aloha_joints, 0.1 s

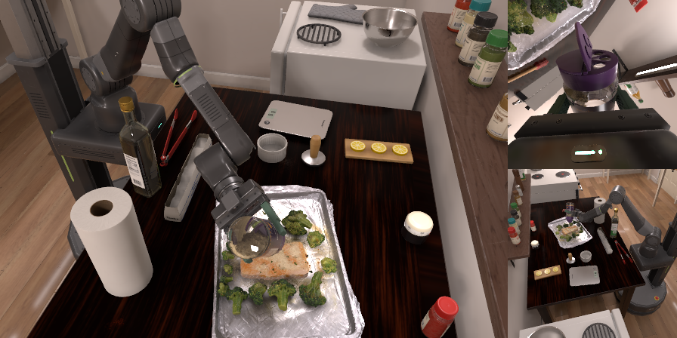R joints 32 54 72 32 -34 9, 654 -510 171, 65 -75 -10, 66 50 56, 75. Torso joints 365. Base. Camera 733 -954 786, -16 71 -68, 98 22 0
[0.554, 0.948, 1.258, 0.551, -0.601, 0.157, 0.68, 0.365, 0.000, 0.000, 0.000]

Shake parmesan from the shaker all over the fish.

[0.519, 0.974, 1.240, 0.589, -0.632, -0.213, 0.63, 0.365, 0.000, 0.000, 0.000]
